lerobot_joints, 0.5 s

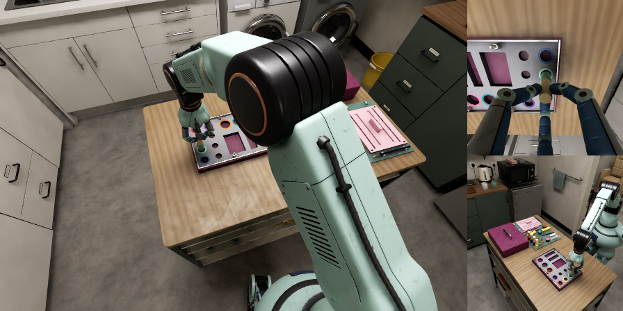R joints -40 45 77 -5 54 -42, 459 389 105, 1 -1 -100, 8 100 -1, 15, tips 0 -15 146, 14 9 146, -14 8 146. Torso joints 313. Base. Head 7 59. Camera 37 218 701, 52 6 -85, 12 -99 0
{"j1.pos": -40.3, "j2.pos": 45.2, "j3.pos": 77.3, "j4.pos": -4.8, "j5.pos": 53.7, "j6.pos": -42.3, "grip.pos": 11, "thumb_x.pos": 0.0, "thumb_y.pos": -14.6, "thumb_z.pos": 145.9, "index_x.pos": 13.8, "index_y.pos": 8.7, "index_z.pos": 145.6, "middle_x.pos": -13.9, "middle_y.pos": 7.7, "middle_z.pos": 145.8, "t1.pos": 313.4, "forward.pos": 0.0, "left.pos": 0.0, "turn_left.pos": 0.0, "pan.pos": 7.1, "tilt.pos": 58.7}

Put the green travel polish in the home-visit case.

{"j1.pos": -40.2, "j2.pos": 46.1, "j3.pos": 77.4, "j4.pos": -4.9, "j5.pos": 52.6, "j6.pos": -42.2, "grip.pos": 1, "thumb_x.pos": 0.0, "thumb_y.pos": -0.8, "thumb_z.pos": 138.9, "index_x.pos": -3.2, "index_y.pos": -0.2, "index_z.pos": 135.6, "middle_x.pos": 4.0, "middle_y.pos": -3.3, "middle_z.pos": 134.8, "t1.pos": 313.4, "forward.pos": 0.0, "left.pos": -0.1, "turn_left.pos": 0.0, "pan.pos": 7.1, "tilt.pos": 58.7}
